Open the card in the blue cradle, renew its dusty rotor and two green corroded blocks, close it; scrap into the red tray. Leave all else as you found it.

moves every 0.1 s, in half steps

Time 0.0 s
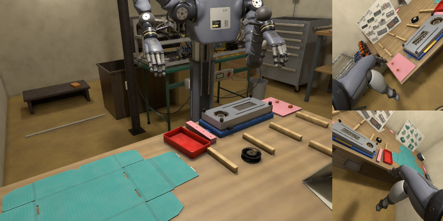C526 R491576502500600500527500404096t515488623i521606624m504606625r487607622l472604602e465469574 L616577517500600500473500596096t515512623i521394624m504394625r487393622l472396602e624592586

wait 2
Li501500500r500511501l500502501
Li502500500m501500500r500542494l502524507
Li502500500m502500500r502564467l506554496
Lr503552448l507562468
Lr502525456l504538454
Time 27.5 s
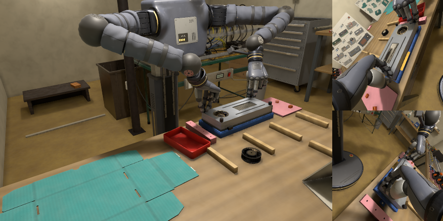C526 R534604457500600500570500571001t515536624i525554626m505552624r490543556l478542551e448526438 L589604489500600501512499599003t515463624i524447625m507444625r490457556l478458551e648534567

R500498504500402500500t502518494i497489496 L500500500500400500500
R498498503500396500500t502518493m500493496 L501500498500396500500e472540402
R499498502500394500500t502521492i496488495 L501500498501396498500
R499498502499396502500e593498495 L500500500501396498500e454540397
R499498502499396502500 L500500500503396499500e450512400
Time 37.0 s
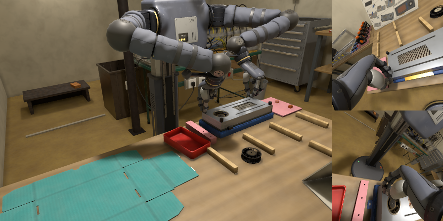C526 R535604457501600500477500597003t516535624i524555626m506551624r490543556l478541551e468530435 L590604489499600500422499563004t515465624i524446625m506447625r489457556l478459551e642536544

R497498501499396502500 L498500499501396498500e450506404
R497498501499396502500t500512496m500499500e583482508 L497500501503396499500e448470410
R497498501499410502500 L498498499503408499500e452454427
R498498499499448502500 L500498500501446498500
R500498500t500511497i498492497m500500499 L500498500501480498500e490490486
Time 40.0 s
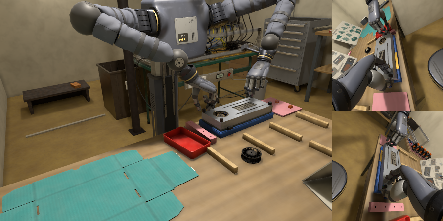C526 R534602457500600500599500517020t515529624i523564626m506564625r490540566l478539560e441517441 L590602489500600501567499574020t515471624i524436625m506436625r490460566l479461560e642504557

R499500502500528500500 L499500502500530500500
R500500500500530500500 L501500503500530500500e519560522
R500502500501542503500 L502500501500540500500e516572515
R500500500501558503500 L500500500500558500500e513578506
R499500497500568500500 L500500500500568500500
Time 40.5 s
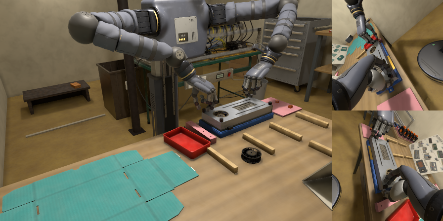C526 R534602457499600500597501476020t515529624i523564626m506564625r490540566l478539560e438524441 L590602489501600501591499541020t515471624i524436625m506436625r490460566l479461560e647522561

R501500498498582499500 L500500500500580500500
R501500498498596499500 L498500499500596500500
R501500498498604499500e588538473 L498502499500604500500
R501500498500606500500 L500502500500606500500e467508413
R503500499499606502500 L502500501500606500500
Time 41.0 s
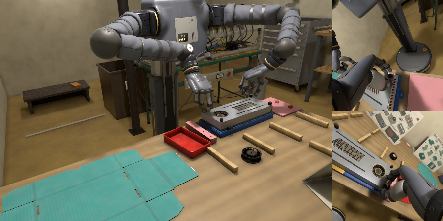C526 R534602457501600501540500408020t515529624i523564626m506564625r490540566l478539560e454535437 L590602489500600500588500453020t515471624i524436625m506436625r490460566l479461560e642530543

R501500503501606503500e621534492 L500498500500606500500e458498417
R500500504501606503500e618504497 L499500502501606498500
R499500502501604503500e610466501 L500500500499606497500e452480430
R500504500500584504500e583460503 L502504501499586497500
R500506500500558504500e553472505 L502508501501558498500
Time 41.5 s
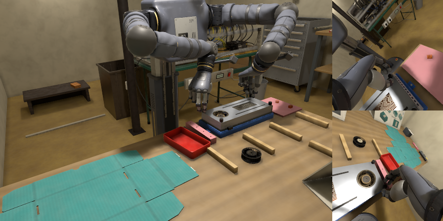C526 R534603457500600500455500411020t515529624i523564626m506564625r490540566l478539560e482535436 L590603489500600500519500402020t515471624i524436625m506436625r490460566l479461560e631527525

R499506502499532502500e528486504 L500506500501530498500
R499504502500512500500
hold
L500498500500500500500
hold
Ri500497500m500499501 Lt500498500i500501500m500501500
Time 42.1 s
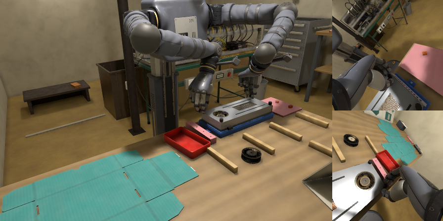C526 R534604457500600500447500415020t515529624i523564626m506564625r490540566l478539560e485533436 L589603489500600500511500401020t515471624i524436625m506436625r490460566l479461560e629527523

Rt500504501i500494500m500496501 Lt500495500i500505500m500505500
hold
Rt500504500i500494499m500494499 Lt500495500i500505500m500505500
Rt500506500i500494500m500494500 Lt500495500i500505500m500505500
Rt500506500i500494500m500494500 Lt501500500i500505500m500505500
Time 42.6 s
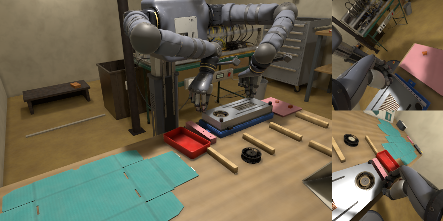C526 R534604457500600500447500415008t515533625i524557626m506557625r490540566l478539560e485533436 L589603489500600500511500401009t515466625i524442626m506442625r490460566l479461560e629527523

Rt500503500i500500499m500495500 Lt500501500i500505500m500505500
Rt500503499i500496499m500499499 Li500506500m500501500
R500500500t500508497i499494498m500498498r500500499l501500499 Lt500494498i499502499m500501499
Rt501511497i498491498m500497498r500500497l501500497 Lt501488497i499502498m500503498r500500498l500499498
L501502498500498500500t501486496i499503498m499504498r500500497l501500497
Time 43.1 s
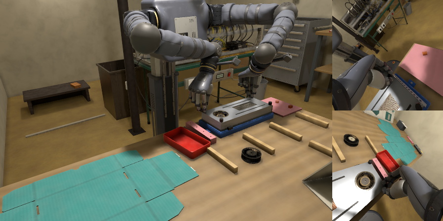C526 R534604457500600500447500415004t515535625i524555626m506554625r490540565l479539559e485533436 L589604489500600500511500401006t514466624i524445626m507445625r490460566l479461559e629527523

R500500500500470500500t501510497r500500497l501500497e498462499 L500500500500470500500t502489497l501500497e502502501
R500500500500428500500r500500497l501500498e481440497 L501500503498428499500r500500497l501500497
R500500500500404500500t502511497l500500498 L501500503497404501500i498505498m500504498r500500497
R499500502500398500500t502512496m500497499r500500497l500500498 L501500503499398502500t502489497i498505498m500505498l500500498
R499500502500396500500t502513496i498492497l500500498 L501500503502396501500t502488496i498506497r500500497l500500498e544506573
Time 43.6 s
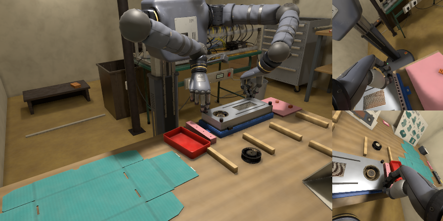C526 R534604457500600500508500400004t515536625i524555626m506554625r490540561l479539555e476523435 L590604489501600500568499426004t514464624i524445625m506445625r490460561l479461555e636529533

R501500503500396500500t502514495m500496498r500501497l500501498 L499500502500396500500t502487496l500499498
R501500503501398498500i498491496l500501498e372506511 L499500502499396502500i499506498r500499497l500499498e536494585
R501500503503398499500r500501498l500501498 L501500503499396502500m500505497r500499497l500499498
R501500503501396498500r500501498l500501498 L501500503500396500500
R501500503501396498500t503513496m499495498e453450522 L501500503498398499500e516472572
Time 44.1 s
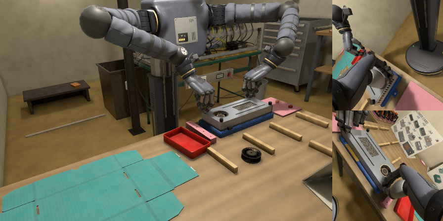C526 R534604457499600500587500450003t515536624i524555626m506554625r490541557l478541552e447519439 L590604489501600501599499515004t514464624i524445625m506445625r490459557l478459552e646527555

R501498503501418498500 L499498502497420501500r500499499l500499499
R502498504501448498500r499502499 L499498502498448503500
R502498504501466498500t502512496l500501500 L500500500499464502500e500476512
R501498503500470500500i498492497m501497498e524464503 L500500500500470500500t503488496r500499499
R501500503500470500500t502514495e518478502 L499500502498472499500
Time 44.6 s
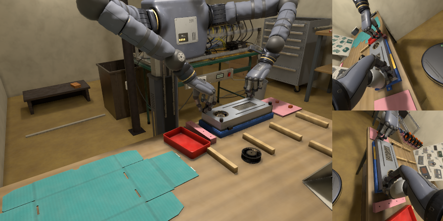C526 R534604457500600500600500499002t515536624i524554626m505553625r490543556l478542551e449506441 L590604489500600501579500562004t514464624i524445625m506445625r490458556l478458551e647519562

R501500503502470501500m500496498e510492499 L499500502498472499500
R501498503502470501500e506498499 L499500502500470500500e497482501
R502498504500470500500t502513496i497491497e504504498 L499500502500470500500e500500507
R502498504500470500500 L500498500500470500500
R502498504500470500500t501512496i498493497 L499500502500470500500e501506506
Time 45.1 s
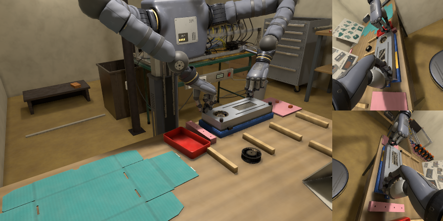C526 R534604457500600500596500527002t515536624i524554626m505553625r490543556l478542551e449507441 L590604489500600500559500581003t514464624i524445625m506445625r490458556l478458551e646516563

R501498503500470500500t501514495i498493497e473560495 L499500502500470500500
R501498503500470500500 L499500502500470500500
R501498503500468500500e482552495 L500500500500470500500
R501498503500466500500 L500500500500468500500
R501498503500448500500e510556492 L499500502502448501500i498507497r499499500
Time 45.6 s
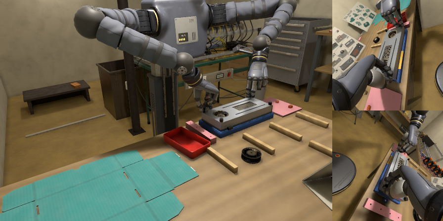C526 R534604457500600500585500553002t515536624i524554626m505553625r490543556l478542551e444521439 L590604489500600500534499594004t514464624i524445625m506445625r490458556l478458551e648522566

R501498503500424500500 L500500500500424500500
R501498503501408498500 L500500500500408500500
R501498503500400500500e580520482 L500500500500400500500e485538427
R501498503500396500500 L500500500500396500500
R501498503502396501500e595504489 L500500500501396498500e465534395
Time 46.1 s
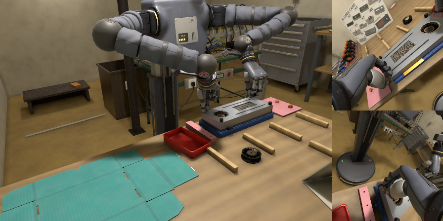C526 R534604457501600500518500598002t515536624i524554626m505553625r490543556l478542551e460530435 L589604489499600500454499589003t514464624i524446625m506445625r489457556l478458551e645534553

R500498504499396502500 L500500500501396498500
R500498504499394502500e593494500 L500500500501396498500e449528401
R500498504499394502500e588488504 L500500500501396498500e448494406
R499498502499396502500e583478508 L499500502501396498500t504487496m500505498e448456410
R499498502499422502500 L501498503501422498500e460456439
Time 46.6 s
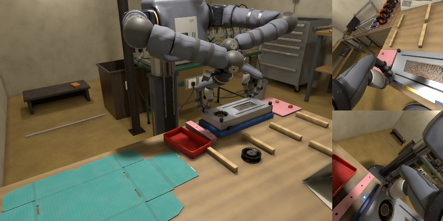C526 R535604457501600501429500571003t516536624i524554626m505552624r490543556l478542551e483527436 L589604489499600499401499513003t514464624i524446625m506445625r489457556l478458551e633536528

R499498502499464502500 L502498501503464499500
Rt499514496 L502498501503490499500
hold
Rt499513496 Lt504488496i498506498
Rt500506498i499497499m500499499 Lt502494498i499503499m500502499
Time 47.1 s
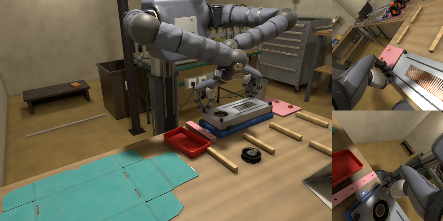C526 R535604457500600501419500559003t516536625i524555626m505553625r490543556l478542551e486526436 L589604489500600499400500496004t514464624i524446625m506445625r489457556l478458551e630533525

R498496503t501500500i500501500m500500499 Lt500501500i500499500m500499500e496486495
R499494502499510502500t500498500i500502500m500502500 L502494501502512501500t500502500i500499500m500498500e498468496
R499492502499524502500t500498500i500503500m500503500 L499492502500526500500t500502500i500497500m500497500e505464503
R499492502497552501500t500497499i500503499m500504500 L499494502500550500500t500503500i500496500m500496500e513464517
R500496500498582499500t500494499i500508499m500509500r500498502l500499502e439510492 L501498503500580500500t500505500i500492500m500493500r500502502l500501502
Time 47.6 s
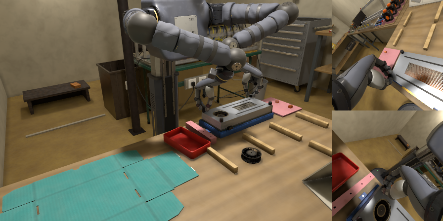C526 R535602457500600500428499569008t516533625i524557626m505555624r490543556l478542551e482526436 L590602489499600499401500510009t514467624i524443625m506442625r489457556l478458551e631526526

R498500499500600500500t499495500i500507500m500508501r500499504l500499503 L499498502501600498500t501503500r500503504l500501503e543474563
R498498499500604500500t499497500m501506501r500498507l501498505e414500498 L498496499500606500500r500502507l501503504
R499500502500606500500t499501500l501499503 L501502503500606500500l501501505
R500498500500606500500r500500504l501498504e405494508 L501500503500606500500r500500504e543474603
R500500500500606500500r500500502 L499500502500606500500l501500503e534468600
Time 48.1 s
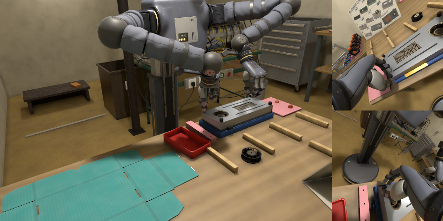C526 R534602457499600500523500597020t515529624i524565625m506564625r490541563l478540556e459527436 L590603489500600501458499591020t515471624i524436625m506436625r490460563l478461557e643519548

R498500499500604500500r500500502l501499503 L500498500499604502500r500500502
R498500499501588498500r500500502e432480518 L503498499499588502500r500500502l500500502e506456554
R499500502499564497500r500500502 L501500498499564502500
R500500500498546499500r500499501l500500501 L501500498502548501500l500500501
R500500500499542502500 L500502500502542501500
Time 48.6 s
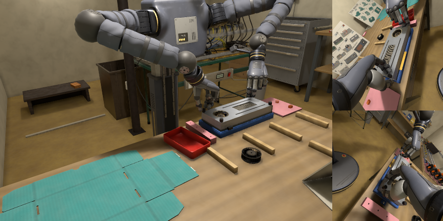C526 R534602457500600500582500557020t515529624i524565626m506564625r490541566l479539559e444522439 L589602489500600501530499595020t515471624i524436625m506436625r490460566l478461559e643507558

R500500500500542500500 L503500499500540500500e485464486
R500500500500538500500 L502500501500536500500e493484493
R500500500500532500500 L500500500500532500500e498496496
R500500500500528500500e498486503 L500500500500530500500e499500497
R500500500502528501500e491500504 L501500498500528500500e501504498
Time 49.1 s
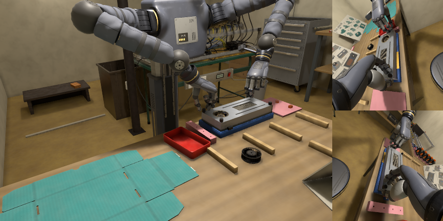C526 R535602457500600500596500528020t515529624i524565626m506564625r490540566l479539560e442516441 L590603489500600501559499581020t515471624i524436625m506436625r490460566l478461560e641503556

R499500502502528501500e486512503 L498500499500528500500
R497500501500528500500 L497500501500528500500
R500500500500528500500 L499500502500528500500
R502500501499530502500 L501500503500532500500e519562522
R500500500499546502500 L500500500500546500500e516578512
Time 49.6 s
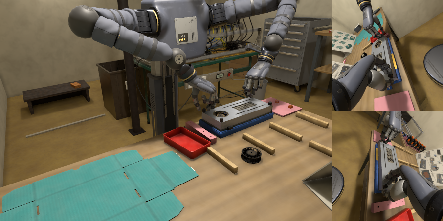C526 R534602457500600500600500501020t515529624i524565626m506564625r490540566l479539560e439520441 L589602489501600501578499562020t515471624i524436625m506436625r490460566l478461560e646515560

R500500500500562500500 L502500501500560500500
R500500500500572500500 L500500500499572502500
R501500498500586500500 L498500499500586500500
R501500498498598499500e569538477 L500500500500598500500
R501500498498604499500 L501500498500604500500
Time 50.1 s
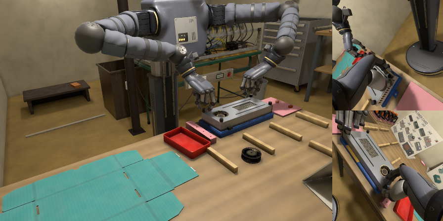C526 R534602457500600500575500434020t515529624i524565626m506564625r490540566l479539560e445532439 L589602489501600500600499495020t515471624i524436625m506436625r490460566l478461560e645528551

R501500498499606502500 L500502500500606500500e463506413
R500502500501606503500e623538486 L500502500501606498500
R499500502499606502500e620528493 L500500500501606498500
R501500503499606502500e617494498 L500500500501606498500e451492428
R501502503501602503500e608460502 L502500501499602497500e455484436
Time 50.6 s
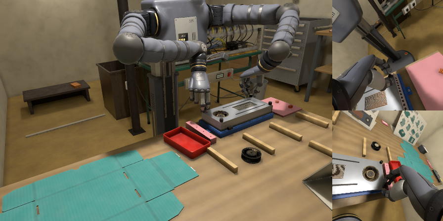C526 R534602457502600500486500401020t515529624i524565626m506564625r490540566l479539560e474539435 L589602489500600500550500414020t515471624i524436625m506436625r490460566l478461560e634528529

R500504500500578504500e579456505 L502504501499578497500
R499506502501550503500e548472507 L502508501500548500500
R499506502502524501500 L499506502500524500500
hold
L500500500
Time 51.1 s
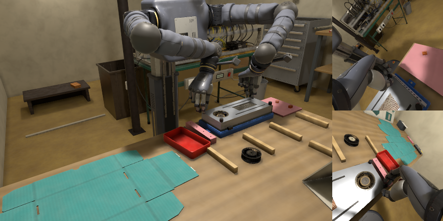C526 R534604457500600500447500415020t515529624i524565626m506564625r490540566l479539560e485533436 L589604489500600499510499401020t515471624i524436625m506436625r490460566l478461560e629527523

hold
hold
hold
Rt500505500i500494500m500495500 Lt500495500i500505500m500505500
hold
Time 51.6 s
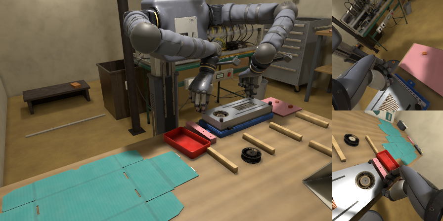C526 R534604457500600500448500415015t515531624i524562626m506562625r490540566l479539560e485533436 L590604489500600499511499401015t515468624i524438625m506438625r490460566l478461560e629527523

Rt500505500i500494500m500495500 Li500505500
Rt500504500i500494500m500495500 Lt500496500i500505500m500505500
Rt500504500i500494500m500495500 Lt500501500i500505500m500505500
Rt500499500m500495500 Lt500501500i500505500m500505500
Rt500501500i499497499m500499500 Li500505500m500501500
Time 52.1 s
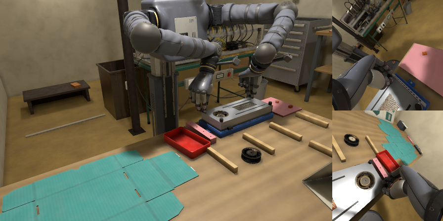C526 R534604457500600500448500415007t515534625i525556626m507555626r490540566l479539560e485533436 L590604489500600499511499401008t515467625i524445626m506444626r490460566l478461560e629527523

R500500500t501507498i498496498m500498498l500500499 Lt500496499i499501499m500501499
Rt501513496i498494497m499496497r500500497l501500497 Lt501492498i499502498m500503498r500500499l501500499
Rt502515495i498492497m499495497 Lt501489497i499503498m500505498r500500497l501500497
R500498500500478500500r500500497l501501497e501470498 L498500499500476500500
R500498500500438500500t502513496r500500497l501501497e487444499 L499500502500436500500t501492498r500500497
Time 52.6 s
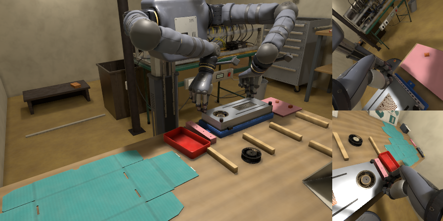C526 R535604457500600500459500409004t515536624i524556626m506554624r490540563l479539556e485530436 L590604489500600500524499403005t515465624i524446625m507444625r490460563l479461557e630527524

R498500499500408500500 L499500502500408500500m499505498r500500497l501499497e535504546
R499498502500398500500r500500497l500500498 L499500502500398500500
R499498502501398498500r500501497l500500498 L500500500500396500500t501490497r500500497
R500500500501398498500 L500500500499396502500t501489496i499504498m500505497r500499497l500500498e543502577
R501500503500396500500t501512496r500501497l500501498e374502508 L502500501499398502500t501492498i499503499m500504498l500500498
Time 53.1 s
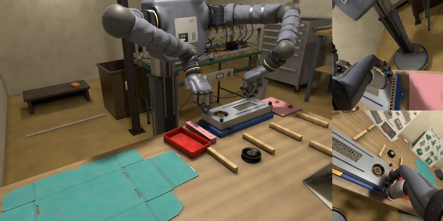C526 R534604457500600501541501409003t515536624i524556626m506554624r490540559l479540553e466520435 L589604489501600500589499455004t515465624i524446625m506445625r490460560l479460554e640528540

R501500503500396500500 L502500501500398500500r500499497l500500498e533486582
R499498502501396498500 L500498500500398500500m499505498l500499498
R501500503501396498500i498492497r500501499l500501499 L502500501500398500500t501491497i498505498r500499498e521470575
R502500501501414498500 L502500501499414502500t500492498i499504499
R502498501501444498500 L500498500497442501500t501492497r500499499l500499499
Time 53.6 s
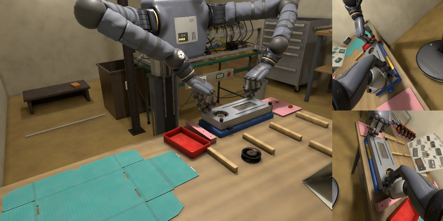C526 R534604457500600500599500483003t515537624i524556626m506555624r490542557l478542551e446513440 L590604489500600501588499548004t515464624i524446625m506444625r490458556l478459551e646522559

R502498501501464498500r500501499 L500500500498462499500t501493498r500498499
R502498501501470498500t501510497i499493498m500497499 L500500500500470500500
R501498503500470500500t501512496i499492497m500496499r499501499e519472503 L500498500500472500500e496470500
R501498503500470500500t501510497i499493498m500497499e511490502 L502500501500472500500
R501498503502470501500t501509497i498494498e507498500 L500500500500470500500
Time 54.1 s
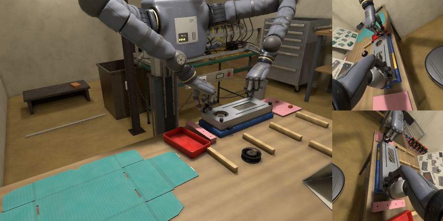C526 R534604457500600500599500512003t514536624i525555626m506555625r490543556l478542551e450505441 L590604489500600500571500571004t515464624i524446625m505445625r490456556l478458550e646515561

R502500501500470500500t502511497r500501500e504502498 L500500500500470500500e496482500
R503500502500470500500t501509497 L500500500500472500500e504506509
R502498504500470500500 L501500503500470500500t500491497e509526520
R501498503500470500500t501511497e467562493 L499500502500470500500e508540524
R499498502500468500500t501513496 L500500500500468500500
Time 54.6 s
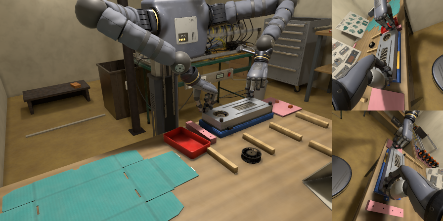C526 R534604457500600500593500536004t514535624i524554626m505554625r490543556l478542551e446512440 L589604489500600500552500586004t514465624i524447625m505445625r490456556l478458550e647517564

R501498503500468500500t502515495i499494497e486554496 L502500501500468500500
R501498503500468500500t501510497i499495498m501498499 L502500501500468500500t502491498
R501498503500454500500e504556493 L502500501500454500500
R501498503500432500500t501512496i498494498m500497499 L502500501500432500500
R499498502501414498500t502514495i498493497m500496498 L500500500500414500500i499504498
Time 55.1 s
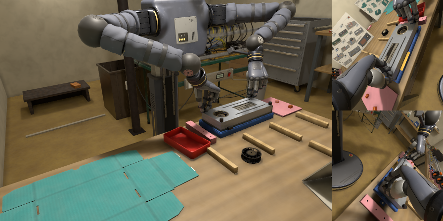C526 R534604457500600500571500571004t514536624i524555626m506555625r490543556l478542551e446526438 L589604489500600501512499599003t514464624i524446625m505445625r490456556l478458550e648528566

R501498503500404500500 L500500500500404500500t501491497i498506498m500506498
R501498503500398500500e587510482 L502500501500398500500t501489496m500506497e479536413
R501498503500396500500i499493498 L502500501500396500500t501488496i498506498m500507497
R499498502499396502500e595500492 L502500501501396498500m500506497
R499498502499396502500 L502500501501396498500e453530402
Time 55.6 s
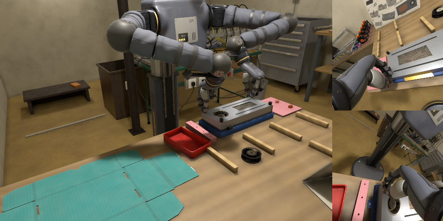C526 R535604457501600500475500597003t515536624i525554626m506554625r490543556l478542551e468530435 L589604489499600500421499561003t514464624i524447625m506446625r490456556l478458550e641539544

R499498502499396502500 L499500502501396498500e447488397
R499498502497396501500e581480506 L499500502503396499500e447452405
R499498502497412501500 L501498503501412498500e457452433
R497498501499452502500 L501498503501452498500e476472466
Lt502490497i499505498
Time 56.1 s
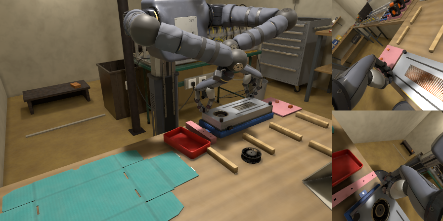C526 R535604457500600501419499559003t515536624i525554626m507554625r490543556l478542551e486527436 L590604489500600499400500496003t514464624i524447625m506446625r490456556l478458550e630533525

Lt502491497i499504498m500504498
Lt502490497i499505498m500505498
Rt500508497i498496498m500498499 Lt501494498i499503499m500503499
R497496501t500501500i500499500m500499500 Lt500499500i500501500m500501500e498486496
R497494501497508501500t500499500i500501500m500501500e496492500 L499496502500506500500t500501500i500499500m500499500e498474496
R497492501497520501500t500498500i500503500m500503500 L499492502500520500500t500502500i500497500m500497500e500464500
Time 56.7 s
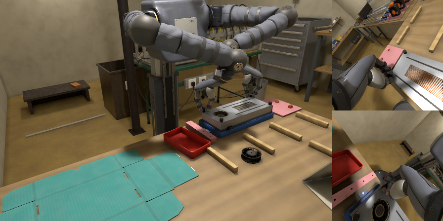C526 R534603457500600501420499560006t515534625i525555626m507554625r490543556l478542551e485527436 L590603489500600500400500498005t514466625i524446625m506445626r490456556l478458550e630530524

R500492500498542499500t500497500i500504500m500504500 L499492502500542500500t500503500i500496500m500496500e509468513
R500498500498574499500t500495500i500509500m500507500r500499501l500499501 L500496500500572500500t500506500i500492500m500493500r500501501l500501501e526466533
R498500499500596500500t500495500m500507501r500500503l500500503 L500498500500596500500i500492500m500493500r500501502l501503503e541476559
R498500499500604500500t500498499i499505499m500505500r500499504l500499503 L500498500500604500500t501502500i499494500r500502506l500501504
R499502502500606500500m500503500r500497505l501498506e407504500 L501502503500606500500r500501504l500501503e550476593
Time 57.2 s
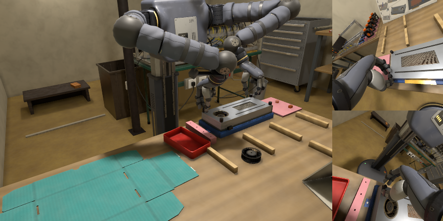C526 R534603457500600500478500597020t515528624i524564626m507563625r490543559l478541553e471528435 L590603489500600501422499562020t514472624i524436625m506436625r490458558l478460553e637522535

R500498500500606500500t500501500r500498506 L499498502499606502500r500502506l501501506e542466598
R500498500500604500500r500500504l500500503 L499498502499606502500r500501505
R500500500500604500500r500501503l500500502 L500498500500606500500m501500500r500501505e523464588
R500500500498596499500r500500502 L502500501499596502500r500500502
R498498499499572497500e447478516 L500498500499572502500e498456529
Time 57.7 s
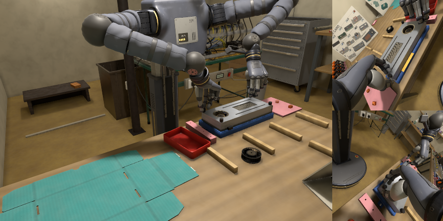C526 R535602457499600500567501574020t515529624i524565625m507564625r490541565l478539559e448525438 L589603489500600501507499600020t515471624i523436625m506436625r490460566l479461559e645513558

R499498502501552498500l501500501 L501498498499552502500l500500501
R500502500500544500500 L501500498500544500500
R500502500499542502500 L503502499502542501500e484462485
R498500499500540500500 L503500499502538501500e491478492
R500500500500534500500 L501498498500532500500e496492495
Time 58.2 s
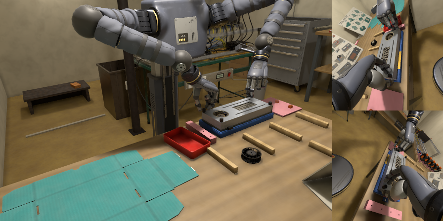C526 R534602457500600500591500542020t515529624i524565625m507564625r490541566l479539560e442519440 L590603489500600501546499589020t515471624i523436625m507436625r490460566l479461560e641503556

R500500500500530500500 L500500500500530500500e499498497
R500500500500528500500e493494503 L500500500500528500500e501504498
R499500502500528500500e486512503 L498500499500528500500
R499500502500528500500 L498500499500528500500
R500500500500528500500 L499500502499528502500
